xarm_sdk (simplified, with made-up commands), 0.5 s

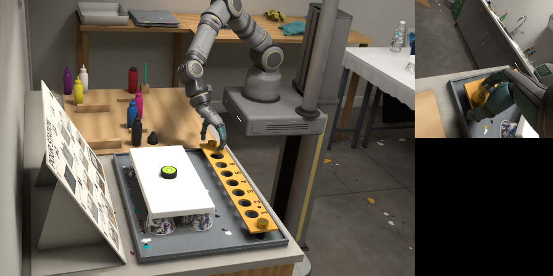R 349 357 60, 0 0 -100, -50 87 0, 60, tips 13 3 105, 18 75 106, 3 76 106. Base. Camera 772 1614 741, -27 -85 -45, -96 26 10
arm.set_servo_cartesian([348.7, 356.9, 59.9, 179.8, 0.0, -149.9])
arm.set_gripper_position(637)
arm.move_thumb(13.0, 2.5, 104.7)
arm.move_index(18.1, 75.4, 105.7)
arm.move_middle(3.4, 75.7, 105.5)
base.move(0.0, 0.0, 0.0)

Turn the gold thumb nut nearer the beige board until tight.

arm.set_servo_cartesian([348.6, 357.0, 59.9, 179.8, 0.0, -149.9])
arm.set_gripper_position(491)
arm.move_thumb(13.0, 9.1, 104.7)
arm.move_index(18.1, 70.4, 105.7)
arm.move_middle(3.4, 66.0, 105.5)
